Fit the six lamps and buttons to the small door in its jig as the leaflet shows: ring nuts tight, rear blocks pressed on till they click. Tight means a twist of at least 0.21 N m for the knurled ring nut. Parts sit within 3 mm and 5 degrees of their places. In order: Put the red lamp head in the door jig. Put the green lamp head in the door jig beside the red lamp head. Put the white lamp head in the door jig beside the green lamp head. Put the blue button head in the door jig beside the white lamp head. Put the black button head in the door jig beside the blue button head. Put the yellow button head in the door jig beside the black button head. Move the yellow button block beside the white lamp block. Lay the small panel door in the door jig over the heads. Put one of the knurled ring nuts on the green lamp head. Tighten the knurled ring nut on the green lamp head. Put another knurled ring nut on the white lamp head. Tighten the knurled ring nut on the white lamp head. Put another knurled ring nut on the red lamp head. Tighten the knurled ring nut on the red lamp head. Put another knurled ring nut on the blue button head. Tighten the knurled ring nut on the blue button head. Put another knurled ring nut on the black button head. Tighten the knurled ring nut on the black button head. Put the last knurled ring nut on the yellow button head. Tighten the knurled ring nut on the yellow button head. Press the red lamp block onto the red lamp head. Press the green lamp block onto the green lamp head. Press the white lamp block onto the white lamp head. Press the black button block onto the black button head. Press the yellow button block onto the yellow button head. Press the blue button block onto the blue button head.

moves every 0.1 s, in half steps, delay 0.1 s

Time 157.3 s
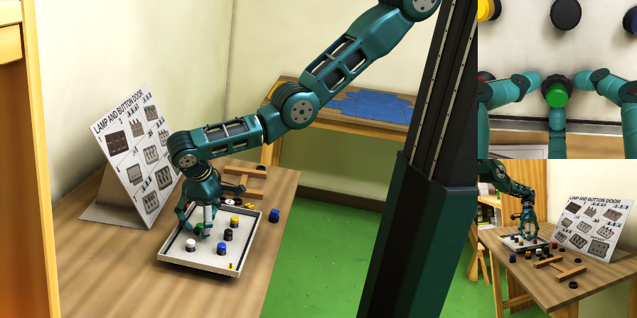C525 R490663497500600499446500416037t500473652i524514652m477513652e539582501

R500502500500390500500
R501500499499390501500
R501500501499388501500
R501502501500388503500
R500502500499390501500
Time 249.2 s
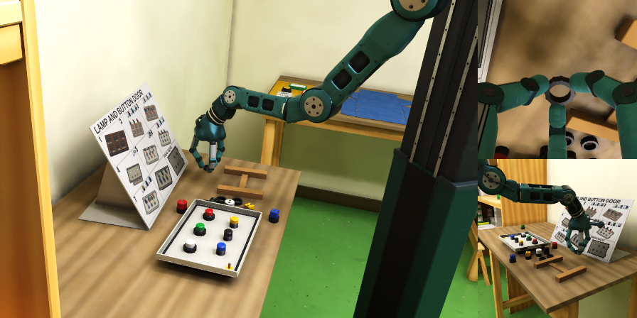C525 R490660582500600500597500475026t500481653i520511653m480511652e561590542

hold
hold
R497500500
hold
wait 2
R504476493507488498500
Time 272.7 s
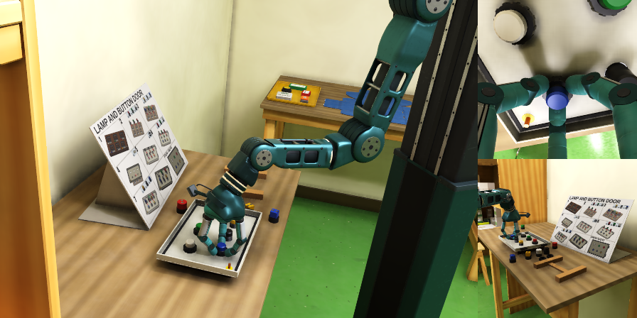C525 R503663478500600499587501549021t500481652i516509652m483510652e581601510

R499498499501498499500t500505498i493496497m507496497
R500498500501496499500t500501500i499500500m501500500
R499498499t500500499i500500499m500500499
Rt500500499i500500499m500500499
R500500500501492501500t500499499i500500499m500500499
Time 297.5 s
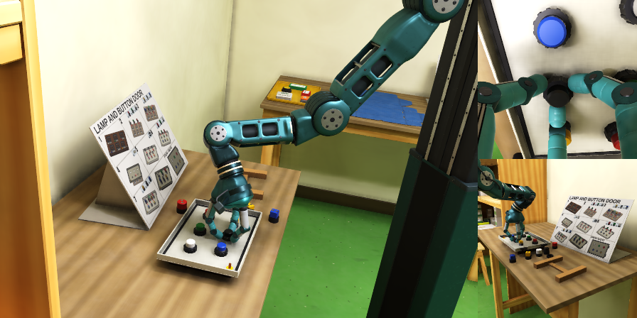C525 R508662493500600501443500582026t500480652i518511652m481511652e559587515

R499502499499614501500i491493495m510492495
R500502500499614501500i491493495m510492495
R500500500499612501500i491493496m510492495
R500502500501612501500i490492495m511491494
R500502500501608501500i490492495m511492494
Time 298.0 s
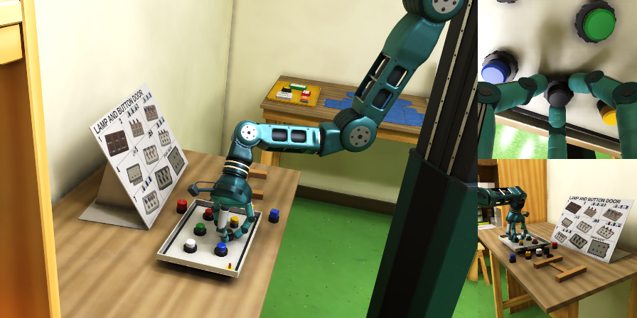C525 R507662493501600500544500590026t500480652i519511652m481511652e578597518

R501502501501600501500i490492495m510492495
R500500500501584501500i490492495m510492495
R500500500501546501500i490492495m510492495
R500500500501516501500i490492495m510492495
Ri490492495m510492495
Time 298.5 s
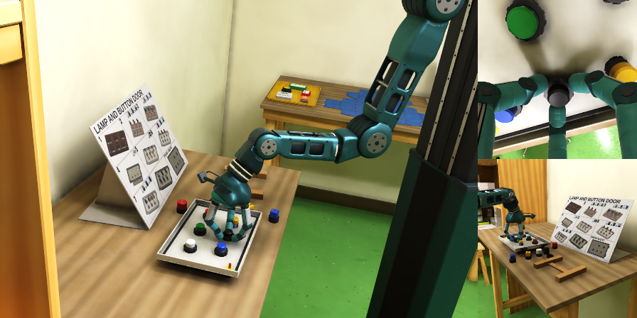C525 R507662493500600499592500540026t500480652i519511652m481511652e587600516

Ri490492495m510492495
Rt500505498i493495497m507495497
R503502500t500501499i498499499m502499499
R503502500500498500500t500499500i501500500m499500500
Rt500499500i501501500m499501500
R503500500501486499500t500498500i501501500m498501500
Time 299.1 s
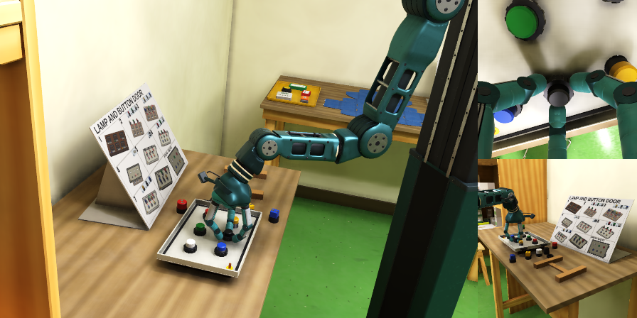C525 R507662493500600500591501541029t500478652i520512652m480512652e588600516

R503500500501452499500t500498500i502501500m498501500
R501502501500420500500t500497500i503501500m498501500
R499500501500402500500m498501500
R499500501500392500500
R497500500500386500500t500499500
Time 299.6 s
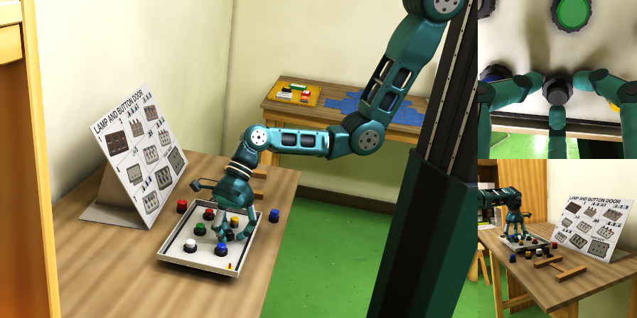C525 R508662493500600501550499586035t500475652i523513652m478513652e583599517

R497500500499384499500t500499500
R497498500499386499500t500499500
R497498500500386500500t500499500
R500500500501386499500m499500500
R500500500501386499500
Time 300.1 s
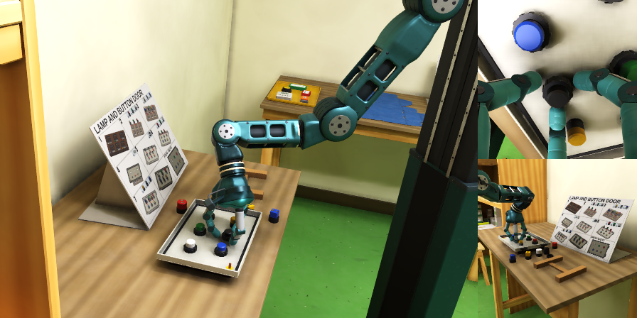C525 R507662493499600500448499585037t500473652i523514653m477513652e565591516

R500498500501386499500
R499498499501386499500
R500500500501386499500
R500500500503386500500
R500498500501386501500
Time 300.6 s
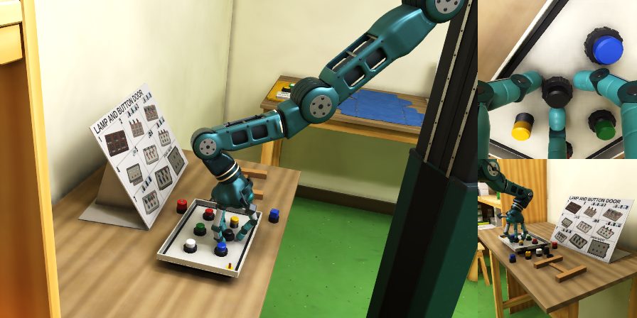C525 R508663493500600499400500495038t500473652i523514653m476514652e549578508

R500498500501386501500
R501500499501386501500
R499502499501386501500
R500502500501386501500
R500500500501386501500
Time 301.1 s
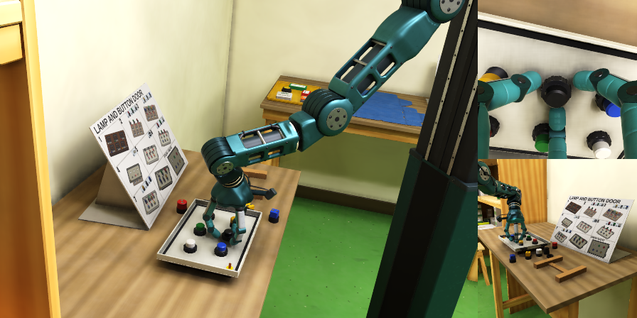C525 R507662493500600499456499410037t500473652i523513652m476514652e556582501

R500500500500386503500
R500500500500386503500
R501502501500386503500
R501502501500386503500
R500500500500386503500
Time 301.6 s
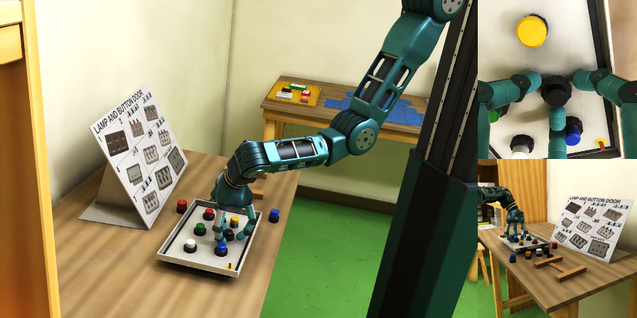C525 R508663493501600500558499419037t500473652i523513652m476514652e575595506

R500500500499388501500
R500500500499392501500
R500500500499400501500
R499500499497424503500
R497500500497462503500
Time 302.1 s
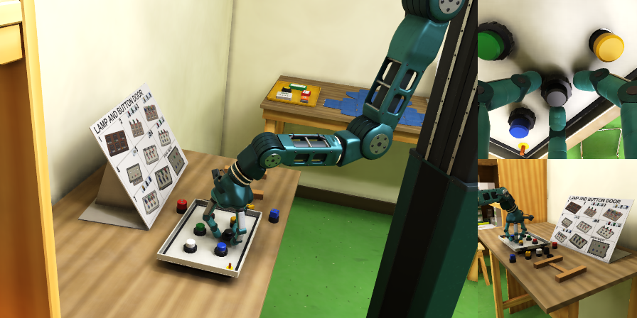C525 R508663493501600501600499504037t500473652i523513652m477514652e587600514

hold
R500500500500498500500
hold
hold
R501500501500502500500t500504500i496498500m504498500
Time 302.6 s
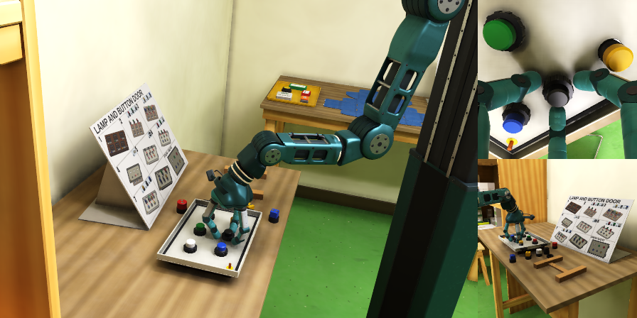C525 R507663493500600500599500514037t500473652i523513652m477514652e588600515

R501502501
Rt500504500i496498500m504498500
R500502500500502500500i496498500m504498500
Rt500499500i499500500m504498500
R501500501500508500500t500501500i499499500m501500500
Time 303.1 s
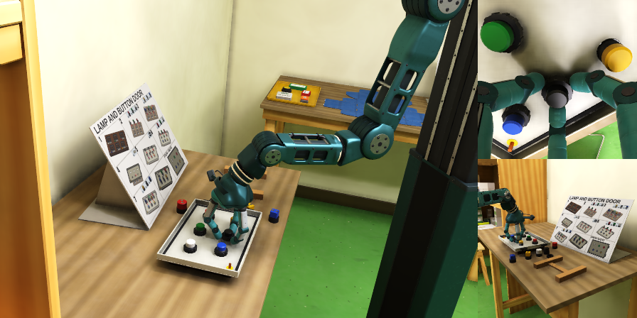C525 R508663493500600500599500512029t500477652i520511653m481511652e588600515

R501500501500540500500t500506498i493496497m506496497
R501500499500574500500t500511496i487493494m511493494
R500500497500596500500t500513495i485491492m514492493
R499500499500608500500t500514494i485491491m514492492
R499500499500614500500i486492493
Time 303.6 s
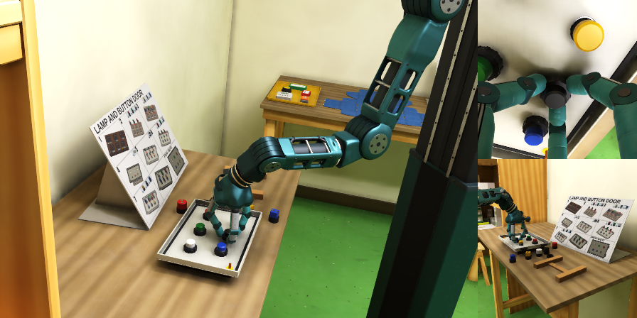C525 R508663493500600500590500456021t500479652i516509651m484509651e585599512

R499500499501614499500m513492493
R500498500501612499500
R500498500500614500500
R500500500500614500500
R500498500499614499500
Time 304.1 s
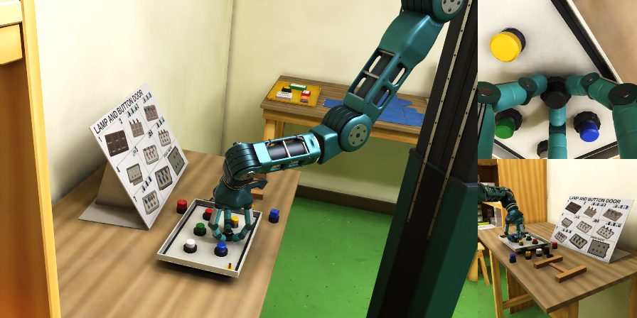C525 R508663493499600500504500400021t500480652i515509651m484509651e569592503

R500498500499612499500
R501498501500612497500
R501498501500614497500
R501500501500614500500
R501500501500612500500
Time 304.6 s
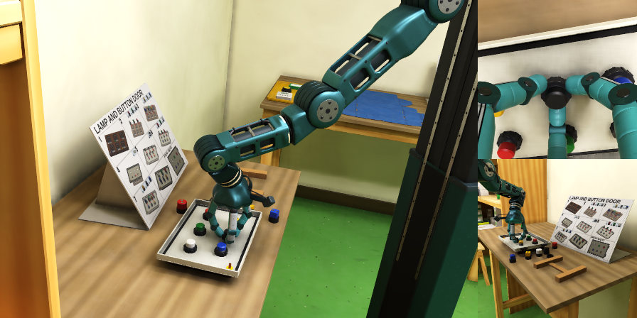C525 R507663493499600500414500449022t500480652i516509652m483510652e551578502

R501498501499612499500t500512495i485492492
R501500501499614499500
R501500501497614500500
R504500501499614501500
R504500501499614501500
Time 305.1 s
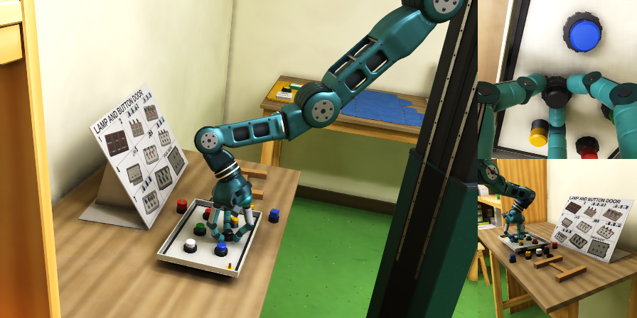C525 R507663493500600500414500550025t500478652i517510652m482510652e552582511

R503500500499612501500
R503500500499612501500i483492491m518490491
R503500500499614501500i483492491m517491491
R504500498499616501500i483492491m517491491
R504500498501616501500i483492491m518490491
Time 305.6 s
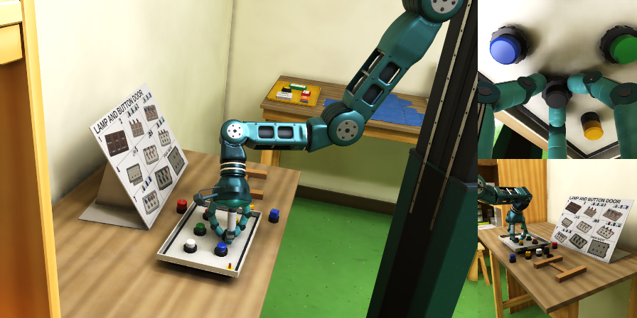C525 R507663493501600500502500600025t500478652i518510652m482510652e570594517

R504500498501614501500i482492491m518491491
R504500498500608503500i482492491m518491491
R501500499502600504500i483492491m515492492
R501500499502586504500i483492491m516492492
R499498499502548504500i483493491m513494493
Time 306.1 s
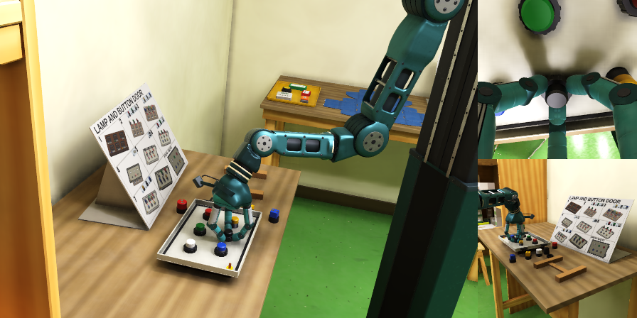C525 R508663493502600499585499552019t500481651i516509651m486508651e586600517

Ri483493491m513494493
Ri484493492m513494493
Ri484493492m513494493
Rt500508497i489495495m509496496
R500496500t500502499i497498499m503499499
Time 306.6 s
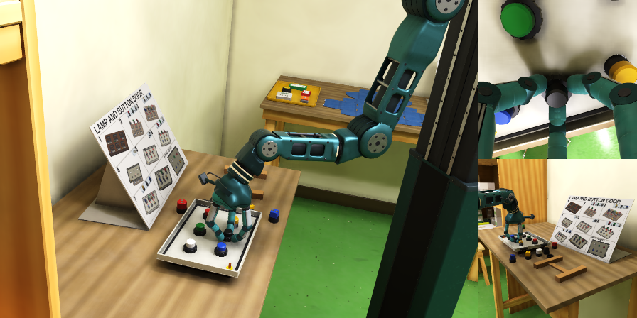C525 R508663493500600500591500541022t500479652i517510652m485509651e588600516

R500494500t500500499i500500499m501500500
R500496500500498500500t500500499i500500499m500500499
Rt500500499i500500499m500500499
Rt500499499i500500499m499500499
R500498500500488500500t500497499i502501499m496502499
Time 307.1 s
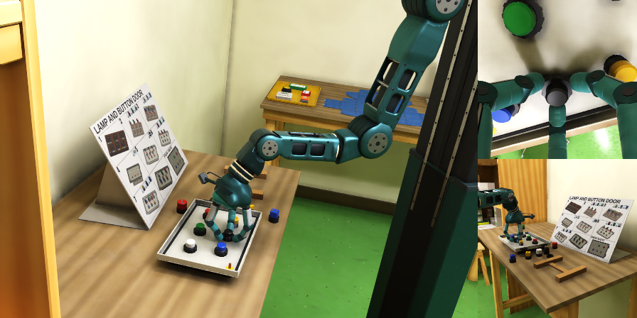C525 R508662493500600500591500542029t500476652i520512652m482510652e588600516

R500498500500452500500t500496500i503502500m495503500
R500500500500420500500i504502500m495503501
R499500501500404500500t500499500i502501500
R499500501500398500500t500500501
R497500500500394500500
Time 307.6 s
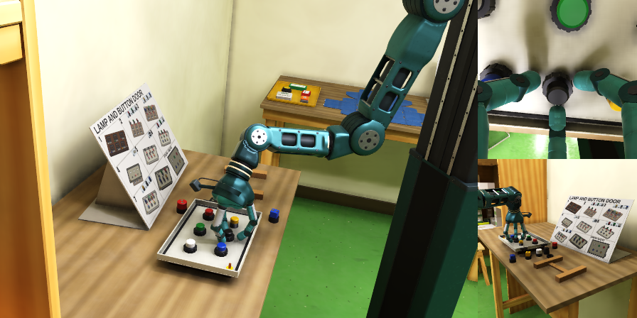C525 R508662493500600501551500586038t500472652i524514652m477513652e583599517

R499500501500394500500
R499500501499394499500i500500501
R500500500499392499500
R500500500501394499500
R500500500501394499500
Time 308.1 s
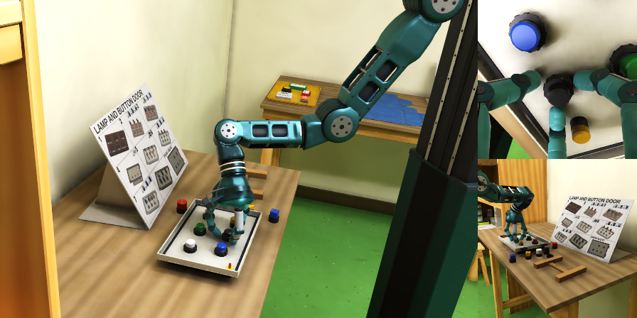C525 R508662493499600500454500589038t500472653i524514653m476514652e566592517

R499500499501394499500
R499500499500394500500
R500500500500394500500
R500500500501394499500
R499500499503394500500
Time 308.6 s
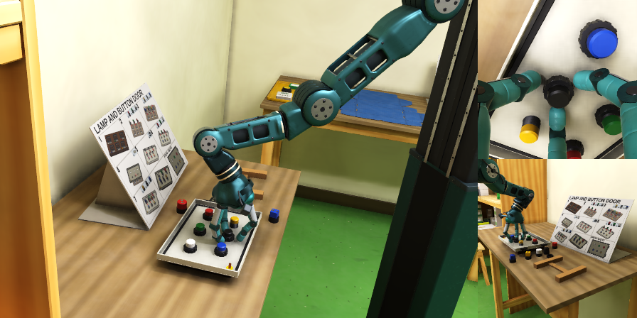C525 R508663493500600499400500510038t500472653i524514653m476514652e551580510

R500498497501394501500
R501500499500394500500
R501500499500398500500
R500500500501434501500
hold
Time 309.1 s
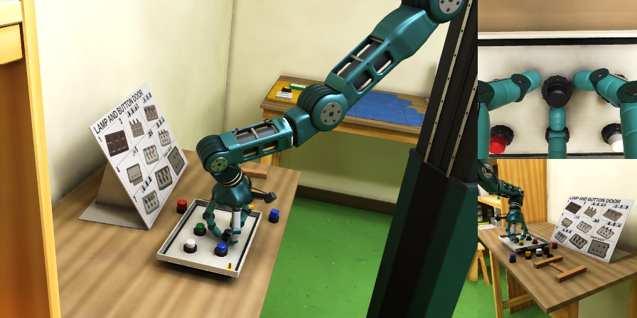C525 R508662493500600499435500424038t500472653i523513653m476514652e553580502

hold
R500500500500500500500
hold
hold
R499502499t500503500i497499500m501499501
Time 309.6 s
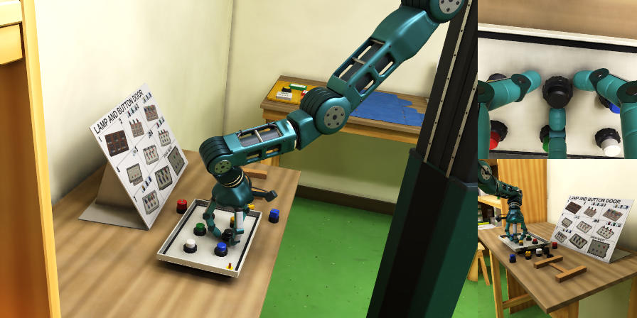C525 R508662493500600500438500421038t500472653i523513653m476514652e555581501

R499502499500502500500t500506500i495497500m504498501
Rt500506500m504498500
Rt500506500i495497500m505497500
R499502499500502500500t500501499i495497499m506497499
R499502499500510500500t500503498i497498498m503498498
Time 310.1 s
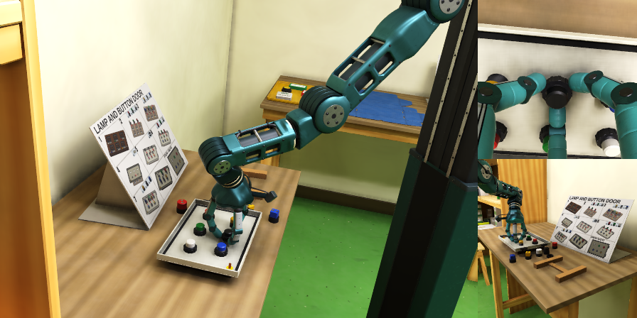C525 R508663493500600500437500422027t500479653i518511653m480511653e554581501

R500502500500546500500t500509496i490494495m510495495
R500500500500584500500t500514495i486492492m514492492
R499500501500602500500i486492493m514492493
R499500501500606500500t500510496i489494494m512493494
R499500501499606501500t500511495i487493493m513492493
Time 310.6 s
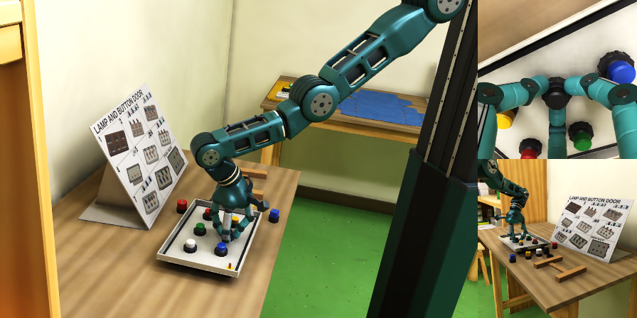C525 R507663493500600501403500474019t500482652i514508651m484509651e548576503

R501500501497606500500t500513494i486492492m515492492
R501500501497606500500
R500500500500606500500
R501500501500606500500
R501500501499606501500
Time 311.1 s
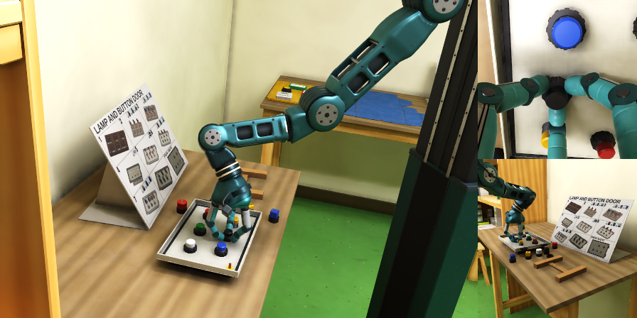C525 R507663493500600501426499567020t500481652i515509651m483510651e555584513

R501502501499608501500
R503502500499608501500
R503502500500606500500
R503502500500606500500
R503502500501606501500
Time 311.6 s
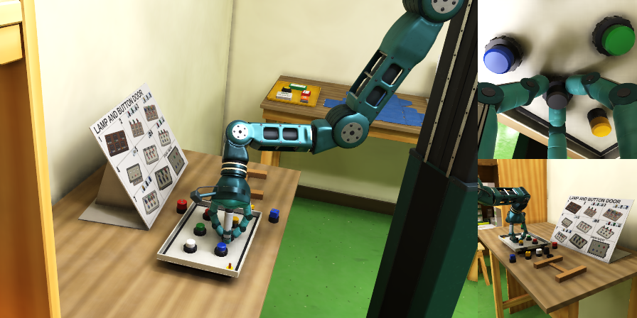C525 R507663493501600500518500598021t500481652i516509651m483510652e573595518

R503502500501606501500
R503502500501600501500
R503502500501594501500
R501502499500564503500
R501502499500528503500
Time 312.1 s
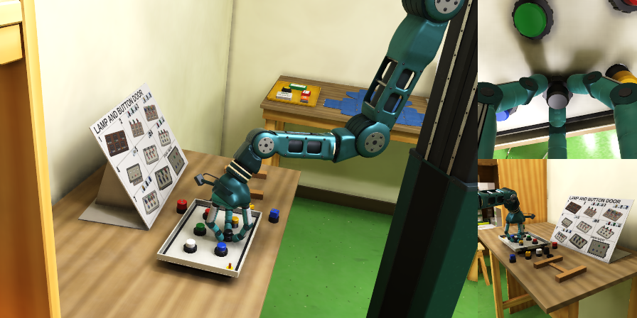C525 R507663493500600499589500546024t500480653i518510652m482511652e586600517

hold
hold
R501500499503498500500t500513494i483491492m516492492
R503498497t500506498i492496497m508496497
R501498499503496500500t500499500i499500500m500500501
R501498499501490499500i501500500m499501500
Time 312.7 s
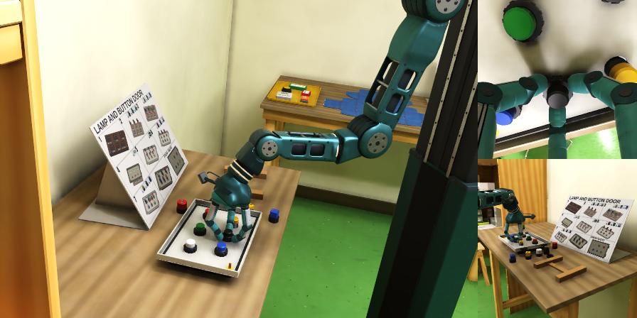C525 R507663493499600499592501540025t500479653i518511652m481511652e588600517

R501498499501460499500t500499499i501501499m499501499
R501500499503426500500t500499499i501501499m498501499
R500502500501406501500t500497500i502501499m496502500
R499502501500396500500t500495500i503502500
R497500500499390499500t500496500i503502500
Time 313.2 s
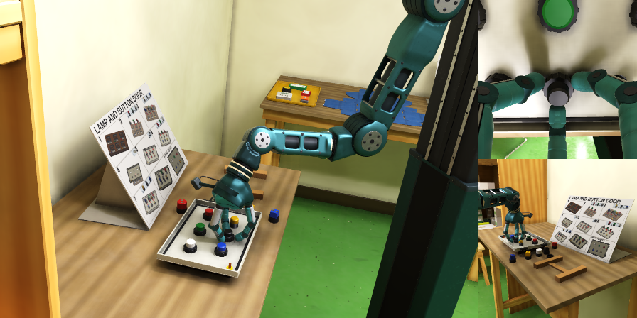C525 R508663493500600501563500578032t500476653i522513652m479512652e584599517

R497498500499388499500i502501500
R499498501500388500500
R499500501500390500500
R500500500501390499500i499500500
R500500500501390499500
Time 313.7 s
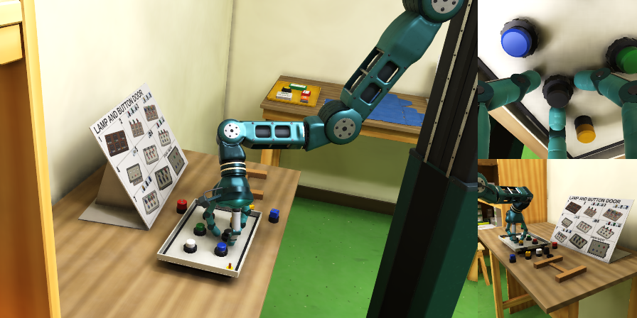C525 R507663493499600500465500594038t500472653i524514652m477514652e566592517

R500500500501390499500
R499500499501388499500
R499498499501388499500
R500498500501390499500
R501498499500390500500
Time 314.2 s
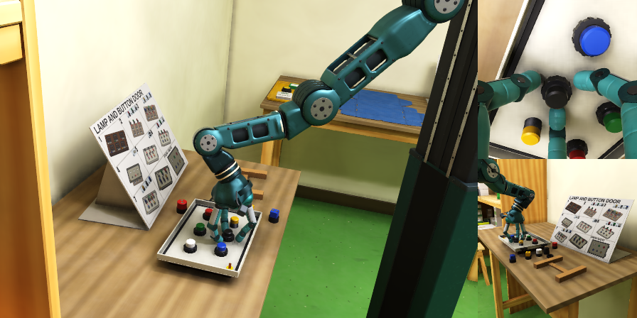C525 R507663493500600500401500517038t500472653i524514652m477514652e549579509

R501500499501390501500
R501500499501390501500
R499500499501388501500
R499502499501390501500
R500502500501390501500
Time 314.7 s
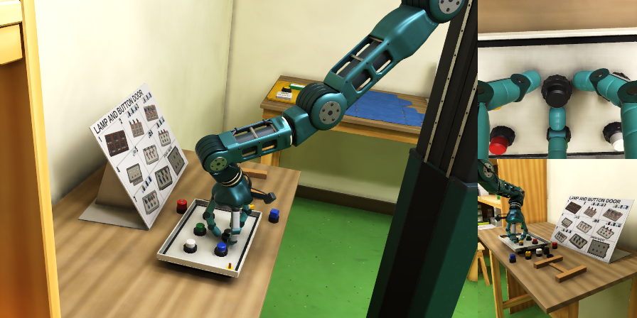C525 R507662493500600499436500423038t500472653i523513652m477514652e553580501

R500500500500390503500
R503500500500388503500
R503502500501390501500
R500502500501390501500
R500500500499390501500
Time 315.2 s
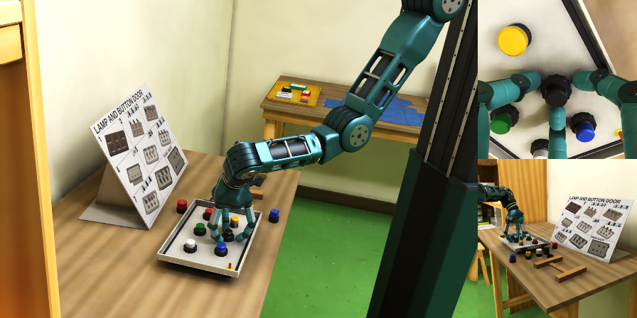C525 R507663493501600500534500406038t500472653i523513652m477514652e572593504

R501500501499390501500
R501502499499392501500
R501502499499396501500
R500500500499418501500
R499500501499458501500
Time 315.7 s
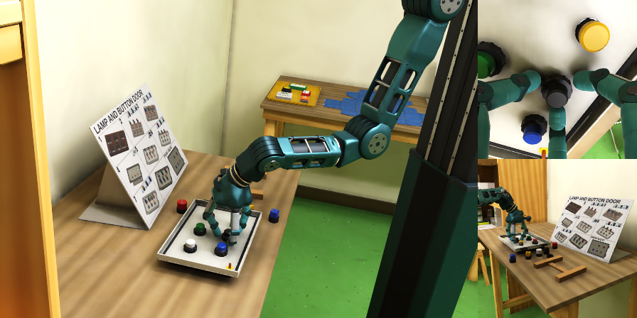C525 R508663493501600501598499480037t500472653i523513652m477513652e586599513

hold
R500500500
hold
Rt500505500i496498500m504498500
Rt500511500i491495500m509495500
